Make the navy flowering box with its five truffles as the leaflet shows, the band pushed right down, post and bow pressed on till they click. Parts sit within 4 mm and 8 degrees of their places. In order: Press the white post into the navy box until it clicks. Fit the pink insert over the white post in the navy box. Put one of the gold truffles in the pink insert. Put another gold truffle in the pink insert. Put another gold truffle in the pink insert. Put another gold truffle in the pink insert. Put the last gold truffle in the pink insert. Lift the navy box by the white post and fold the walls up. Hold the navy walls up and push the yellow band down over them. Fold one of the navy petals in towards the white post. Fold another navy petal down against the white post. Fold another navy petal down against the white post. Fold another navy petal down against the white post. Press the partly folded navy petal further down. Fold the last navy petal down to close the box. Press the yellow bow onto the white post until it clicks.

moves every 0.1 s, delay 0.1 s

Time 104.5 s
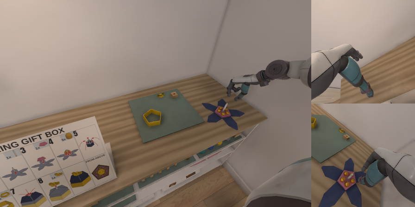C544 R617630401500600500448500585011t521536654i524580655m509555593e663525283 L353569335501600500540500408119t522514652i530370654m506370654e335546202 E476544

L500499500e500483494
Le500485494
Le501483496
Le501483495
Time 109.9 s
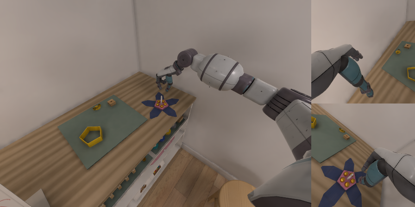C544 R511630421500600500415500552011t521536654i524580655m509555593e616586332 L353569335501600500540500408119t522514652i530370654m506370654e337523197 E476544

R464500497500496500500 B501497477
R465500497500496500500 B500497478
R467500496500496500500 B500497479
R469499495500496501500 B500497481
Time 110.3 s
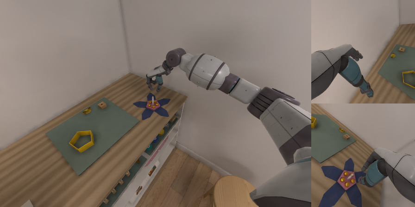C544 R497630420500600499412501547011t521536654i524580655m509555593e606589338 L353569335501600500540500408119t522514652i530370654m506370654e337523197 E476544

R471499495500496501500 B501497482
R472500496500496500500 B501498483
R474501496501497500500 B501498483
R476500496501497500500e484500506 B500498485
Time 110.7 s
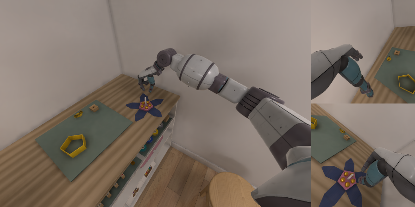C544 R485630419500600499409500542011t521536654i524580655m509555593e597591341 L353569335501600500540500408119t522514652i530370654m506370654e337523197 E476544

R479499496e486499506 B500498486
R481499496500498500500 B500498488
R484501495500498500500 B501498489
R485500497500498500500 B501499490
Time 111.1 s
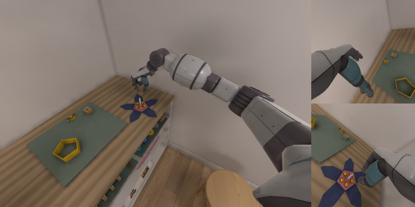C544 R476630417500600500408500539011t521536654i524580655m509555593e591592344 L353569335501600500540500408119t522514652i530370654m506370654e337523197 E476544

R487500498500498500500 B500499492
R489501498 B500499493
R492499497500499500500 B500499495
R496498498 B500500496
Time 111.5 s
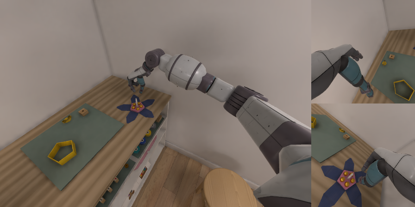C544 R470631416500600500407500536011t521536654i524580655m509555593e587592344 L353569335501600500540500408119t522514652i530370654m506370654e337523197 E476544

R497500499
hold
hold
hold
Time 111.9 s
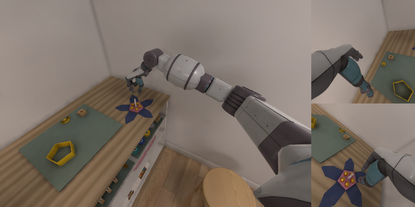C544 R469630415500600500407500536011t521536654i524580655m509555593e586592345 L353569335501600500540500408119t522514652i530370654m506370654e337523197 E476544

hold
hold
R500500500t500493501i499511500m500501504
Rt498468502i499534498m498513526
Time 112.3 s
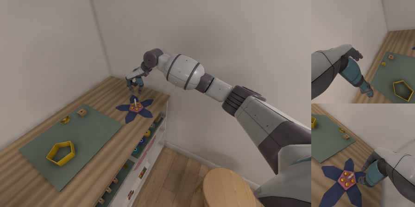C544 R469630416500600500407500536012t521536654i524580655m509555593e586592345 L353569335501600500540500408119t522514652i530370654m506370654e337523197 E476544

Rt498443493i500559487m496552546
Rt500433479i506565476m497583538
Rt501450476i507545479m499590512
Rt500473481i506523486
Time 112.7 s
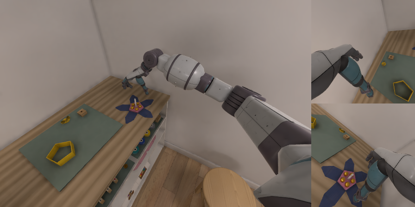C544 R469630415500600500407500536119t520473644i526646640m505617642e586592345 L353569335501600500540500408119t522514652i530370654m506370654e337523197 E476544

Rt501490491
Rt501497496m500508496
Ri500501499
hold
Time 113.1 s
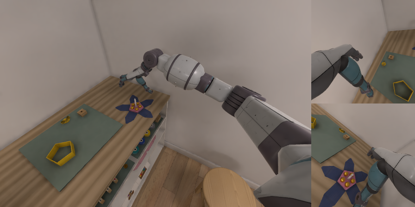C544 R469630415500600500407500536119t521455630i530659631m505659632e586592345 L353569335501600500540500408119t522514652i530370654m506370654e337523197 E476544

Li499500500m500506500
Li496500500m500535495
Li494500499m501564471
Li493500499m502563449
Lm503538447
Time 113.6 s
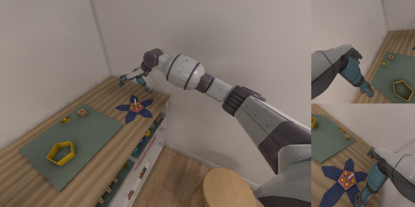C544 R469630415500600500407500536119t522455630i530659631m505660632e586592345 L353569335501600500540500408105t522514652i526371653m506407648e337523197 E476544

Lm502513467
hold
Lm500501496
Lm500501498
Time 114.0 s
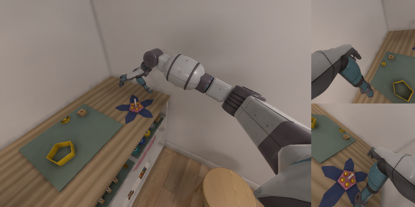C544 R469630415500600500407500536119t522455630i530659631m505660632e586592345 L353569335501600500540500408086t522514652i522370653m509445595e337523197 E476544

hold
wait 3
R505500499500503504500t500504502i500497503m500497503 L505503503500501500500t500497501i500510502
R512500497499507508500t500507506i500493506m500494506 L512507508500502500500t500494501i500514502
R524501494497513515500t500509509i500490509m500491509 L524513516500504500500t500491501i500515501
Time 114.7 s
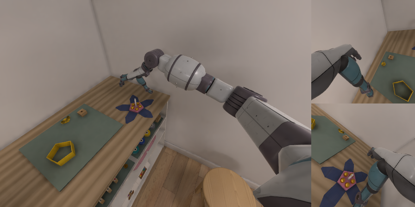C544 R470630415497600500408497538119t521457631i530658632m505658633e587593344 L354570336501600500539500408081t522513652i522376654m509446593e337523197 E476544

R532500492494519522500t500511510i500489510m500489510 L534516523500506500500t500489500i500512500
R540501491491523527500t500511509i500489510m500489510e565515458 L541522527500508501500t500489500i500511500e502495533
R542501490489524530500t500510506i500490508m500489508e567509455 L543523529500508501500t500489500i500511500e504494536
R543502488486524531500i500495504m500495504e563505453 L544525530500508500500t500490500i500511500e505496539
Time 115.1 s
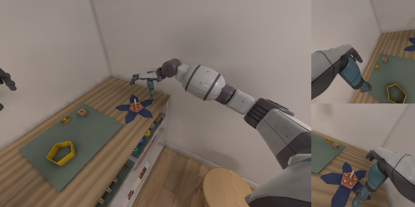C544 R481630412467594496425476562119t521470643i530645644m506646645e606599333 L368577344501600500531500405060t522499653i522393654m509446593e337523207 E476544

R544504487482523531500t500504502i500496502m500496502 L545525530500509500500t500489500i500511500e506498541
R544503488480522531500t500499501m500499500 L545525531501509500500t500489500i500511500e508500543
R543504489477520531500t500493496i500496502m500497501 L545526531501509500500t500488500i501511500e510502545
R541505488476518531500t500494496i501500500m500499500 L545526531501509500500t500489500i501511500e511503544
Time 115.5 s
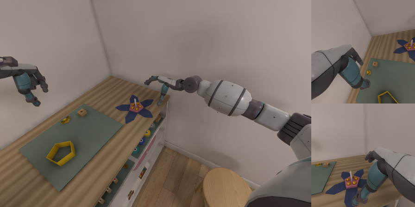C544 R495629407434575493456469584119t521476646i529640647m506641648e629600314 L384586355500600500521500402042t522488653i522405654m509446593e340521224 E476544

R538507489475515529500t500500499 L543525530500508500500t499490500i500504500
R535509490476512526500t500504502i500501499m500501500 L541523528500508500500t500490500i500504500
R530517492478508523500t500505503 L543523530501508500500t500490500i500503500e516509544
R526528492481506520500t500502501i500498501m500500501 L547527532501509500500t501498499i501505499e520509548
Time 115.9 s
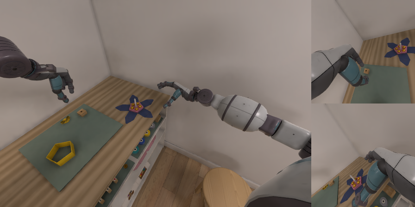C544 R509630403409540492485488598119t521473644i530640647m506640648e639604297 L401596367500600500509500400025t521475653i522413654m509446593e345523242 E476544

R518538494487504514500t500499499i500501500m501500500 L550528535501510500500t500501500i500499500e524510551
R510543497493502508500t500501501i500501500m500500499 L550529535500510500500t500499500i500501500e525513549
R503536499497500504500i500501500m500500499 L550528535501509500500e528514548
R501527499t502502501 L550529534501509500500t500496500e529516545
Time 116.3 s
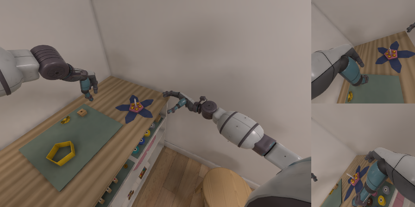C544 R517645400402519491492505600119t521474645i530640648m506640648e632622282 L424608382500600499494499400020t522471653i523416654m509446593e354527261 E476544

R500512500t500501500 L550527534501510500500t500490498i501509498m500500498e533518546
L551529534501510500500t499500500i500499500m500499500e535519544
R500501500t499500500 L551529535501510500500t500499500i500499500e537520542
L550527535501509500500t501494499i501505499m500500498e540520540
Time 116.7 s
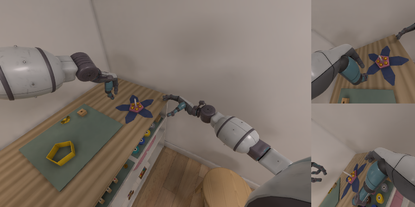C544 R517650400402518491492505600119t522476646i530640648m506640648e628629280 L445620396499600500481499402013t521466652i523420654m509446592e368534280 E476544

L546526532501509500500t500502501i499497501m500500501e538521535
L540522528501508500500t500496500i500503500m500501499e535519529
L529516521501506500500t499504501i499495501m500500502e527515521
L519510514501503500500
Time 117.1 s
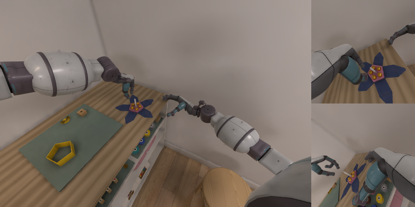C544 R517650400402518491492505600119t521476646i530640648m506640648e628628280 L463630407499600499469499405011t522464653i523419654m509446592e384541295 E476544

L509504507
Lt500502500
hold
L499500500
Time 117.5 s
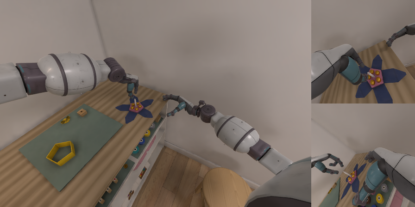C544 R517650400402518491492505600119t521476646i530640648m506640648e628628280 L466632410499600500468499405015t521467653i523417654m509445593e389544299 E476544

hold
L500502500t500497500i500502500
L500504500t500495500i500504500
L500508500500501500500
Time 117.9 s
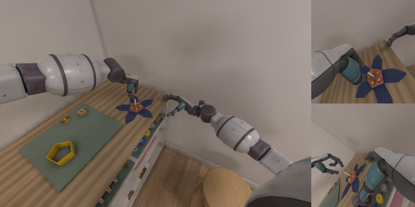C544 R517650400402518491492505600119t521476646i530640648m506640648e628628280 L466632410499600500468500405014t521466653i523418655m509445593e389544299 E476544

L501514499t500496500i500504500
L502518499t500497500i500504500
L502520499t500499500i500501500e502510500
L501518500501500499500t500501500e502508501
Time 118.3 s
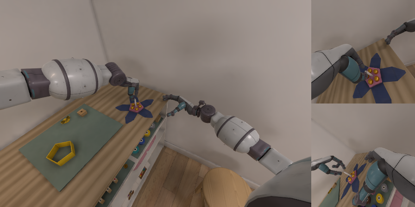C544 R517650400402518491492505600119t521476646i530640648m506640648e628628280 L467638410499600500467500406007t521461653i523423655m509445593e389548299 E476544

L501514499t500498500i500502500e501507500
L500509499t500496500i500504500
hold
Lt500496500i501504500
